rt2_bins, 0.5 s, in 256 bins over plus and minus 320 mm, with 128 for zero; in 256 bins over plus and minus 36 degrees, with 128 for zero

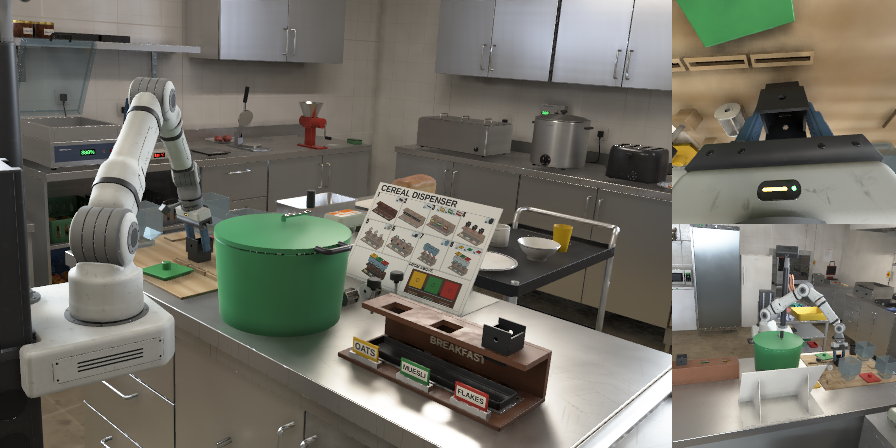R 502 472 60, 21 4 -98, -17 99 0, 57. Base. Camera -387 -1312 641, 60 76 -25, 79 -61 5

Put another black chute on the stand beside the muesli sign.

0 128 102 154 128 128 128 145 128 128 128
